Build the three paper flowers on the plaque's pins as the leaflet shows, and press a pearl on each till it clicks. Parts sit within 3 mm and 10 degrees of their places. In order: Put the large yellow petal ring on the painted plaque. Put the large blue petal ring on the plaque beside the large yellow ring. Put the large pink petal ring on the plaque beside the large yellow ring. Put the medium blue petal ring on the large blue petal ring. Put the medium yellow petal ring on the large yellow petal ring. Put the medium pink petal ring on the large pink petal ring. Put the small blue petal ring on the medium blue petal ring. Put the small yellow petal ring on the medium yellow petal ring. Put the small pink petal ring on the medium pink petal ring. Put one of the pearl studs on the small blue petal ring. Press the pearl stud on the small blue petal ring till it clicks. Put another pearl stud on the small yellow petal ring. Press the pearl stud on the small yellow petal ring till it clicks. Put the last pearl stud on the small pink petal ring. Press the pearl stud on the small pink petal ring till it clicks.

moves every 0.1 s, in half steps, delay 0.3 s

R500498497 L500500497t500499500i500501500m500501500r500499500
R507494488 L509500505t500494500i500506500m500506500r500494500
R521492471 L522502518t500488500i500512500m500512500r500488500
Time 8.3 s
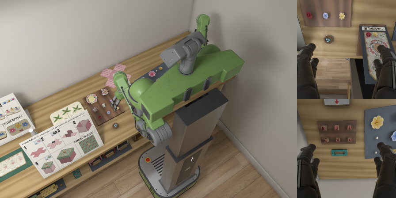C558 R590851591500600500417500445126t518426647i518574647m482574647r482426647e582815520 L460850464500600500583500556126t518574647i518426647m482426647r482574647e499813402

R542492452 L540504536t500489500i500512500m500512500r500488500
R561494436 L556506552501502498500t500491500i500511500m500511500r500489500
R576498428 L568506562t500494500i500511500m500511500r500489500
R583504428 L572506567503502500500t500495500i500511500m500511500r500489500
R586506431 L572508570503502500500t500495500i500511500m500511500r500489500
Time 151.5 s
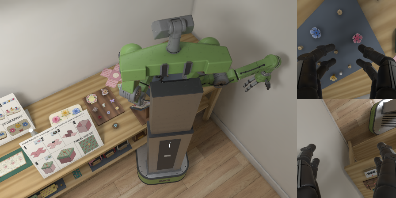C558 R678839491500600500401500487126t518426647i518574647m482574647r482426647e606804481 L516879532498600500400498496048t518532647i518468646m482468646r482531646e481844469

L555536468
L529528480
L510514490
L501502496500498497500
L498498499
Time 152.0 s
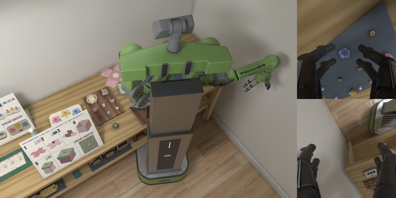C558 R678839491500600500401500487126t518426647i518574647m482574647r482426647e606804481 L534888522498600500400499496048t518532647i518468646m482468646r482531646e483846469

hold
hold
hold
Le500492500
hold
hold
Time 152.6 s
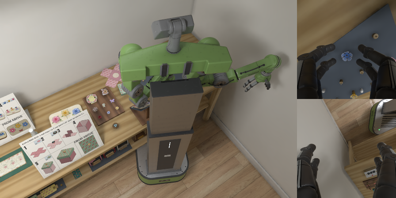C558 R678839491500600500401500487126t518426647i518574647m482574647r482426647e606804481 L535888522500600500400500495048t518532647i518468646m482468646r482531646e483847469

hold
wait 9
L497502500
L497504500
Re500502500 L497504500e500492500
L498506499499502502500
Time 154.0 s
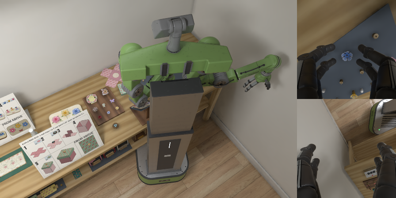C558 R678839491500600500401500487126t518426647i518574647m482574647r482426647e606804481 L535888522500600500400500495048t518532647i518468646m482468646r482531646e483846469

L498506499
hold
hold
L498496499
L498494499501498498500
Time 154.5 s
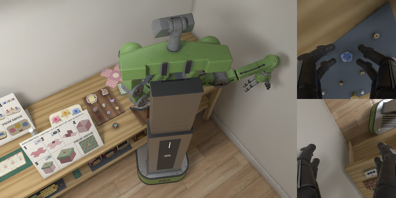C558 R678839491500600500401500486126t518426647i518574647m482574647r482426647e606804481 L535890522499600499400499496048t518532647i518468646m482468646r482531646e483845469

L500492497
L500492497
L501492498
hold
hold
